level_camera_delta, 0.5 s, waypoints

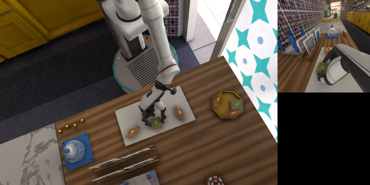R -88 965 169, 16 77 -62, -97 0 -25, 29, tips 21 31 176, 21 101 178, 9 62 100, -14 57 89, -30 56 80. Base. Camera 1011, -17 93 33, 98 18 0

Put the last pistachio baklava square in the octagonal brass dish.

R499467500500500500485t500505499i500497500m500501496r499501496l500501498 B500500500
